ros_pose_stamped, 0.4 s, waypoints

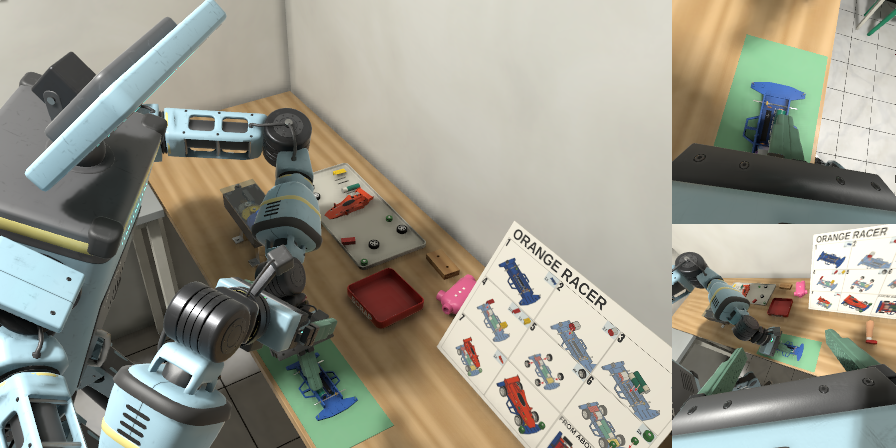R 431 -227 374, 36 71 -61, 85 -51 -10, 110. L 444 -85 32, 28 -45 -84, -86 -52 -1, 0. Base. Camera 516 -883 1039, -3 78 -62, 100 2 -2
right_pose: {position: {x: 0.4315, y: -0.2274, z: 0.3739}, orientation: {x: -0.791, y: -0.424, z: -0.361, w: 0.254}}
right_gripper: {position: 0.1100}
left_pose: {position: {x: 0.4443, y: -0.0846, z: 0.0319}, orientation: {x: 0.835, y: -0.474, z: 0.245, w: 0.132}}
left_gripper: {position: 0.0000}
base: {forward: 0.0000, left: 0.0000, turn_left: 0.000}

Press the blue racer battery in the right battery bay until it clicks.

right_pose: {position: {x: 0.4344, y: -0.2281, z: 0.3737}, orientation: {x: -0.791, y: -0.423, z: -0.360, w: 0.255}}
left_pose: {position: {x: 0.4462, y: -0.0825, z: 0.0291}, orientation: {x: 0.843, y: -0.472, z: 0.224, w: 0.126}}
